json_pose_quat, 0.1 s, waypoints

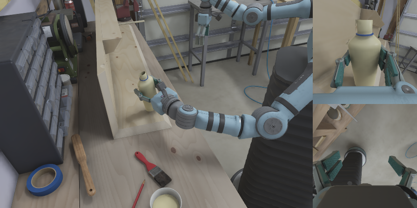R 553 -212 1126, 0 0 -100, 0 -100 0, 120. L 613 337 1153, 88 -48 -3, -46 -86 21, 65. Camera 239 951 1635, 38 -69 -62, -90 -44 -6
{"right": {"position": [0.553, -0.212, 1.126], "rotation": [0.001, 1.000, 0.000, 0.000], "gripper": 0.120}, "left": {"position": [0.613, 0.337, 1.153], "rotation": [0.242, 0.709, -0.105, 0.654], "gripper": 0.065}}

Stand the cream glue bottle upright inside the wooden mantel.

{"right": {"rotation": [0.000, 1.000, 0.000, 0.000]}, "left": {"position": [0.653, 0.286, 1.148], "rotation": [0.191, 0.712, -0.173, 0.653], "gripper": 0.062}}
